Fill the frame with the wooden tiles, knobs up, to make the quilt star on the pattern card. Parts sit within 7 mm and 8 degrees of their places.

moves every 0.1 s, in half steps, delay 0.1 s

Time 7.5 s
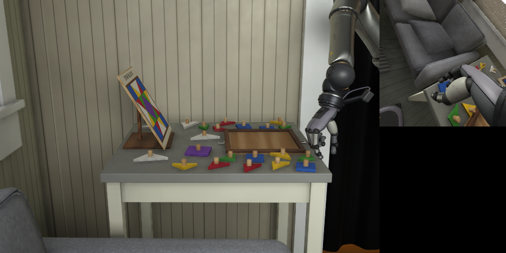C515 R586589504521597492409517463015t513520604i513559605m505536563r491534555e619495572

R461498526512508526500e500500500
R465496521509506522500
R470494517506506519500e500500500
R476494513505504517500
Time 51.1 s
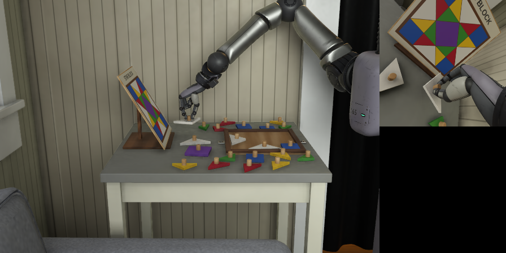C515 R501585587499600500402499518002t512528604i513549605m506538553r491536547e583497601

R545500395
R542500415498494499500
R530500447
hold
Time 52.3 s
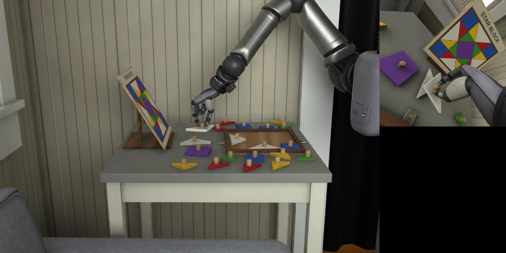C515 R511585571500600499401500516002t512528604i513549605m506538553r491536547e585492592

B485534445
B483540436
B482543430
B482544429
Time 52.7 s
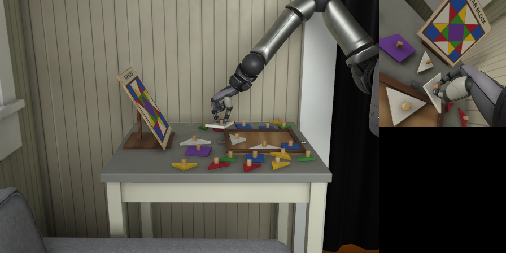C515 R528585579500600500405500533002t512528604i513549605m506538553r491536547e603492588

B483543431
Rt502509498r500501500 B484540436
B486534444
B488527456
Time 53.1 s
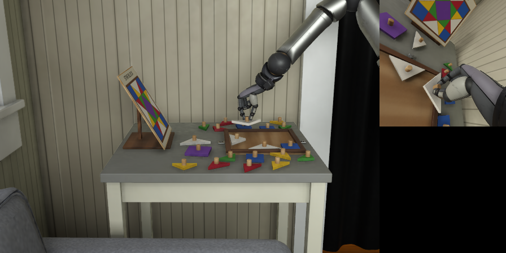C515 R550584585500600500414500551003t513528604i513549605m506538553r491536547e625492579

B492518470
B496508485
hold
hold
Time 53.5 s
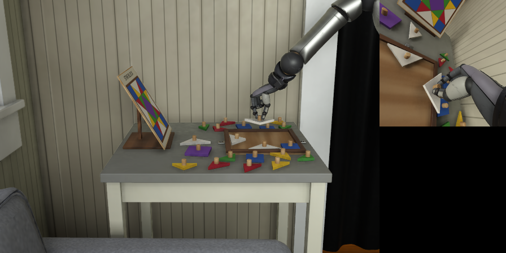C515 R558584587500600500418500558003t513528605i513549605m506538553r491536547e634492574

hold
hold
R498510493
R496524492
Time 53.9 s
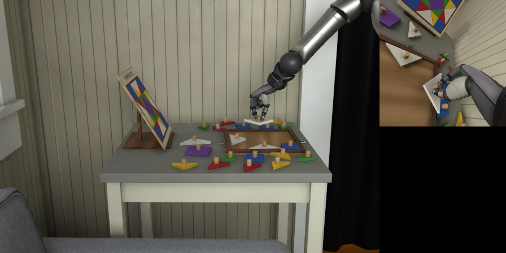C515 R557585587500600500418500558003t513528605i513549605m506538553r491536547e634492574

R496532492
R498532493
R501524496
R501512496
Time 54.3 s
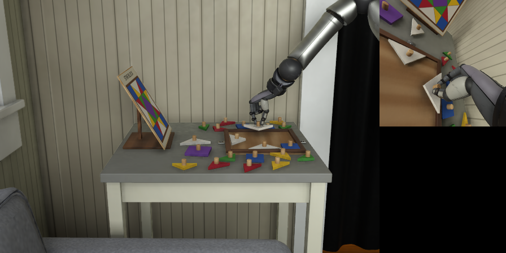C515 R557590587500600500418500557003t513528605i513549605m506538553r491536547e630494574

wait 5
R500498500
hold
R500500500
hold
hold
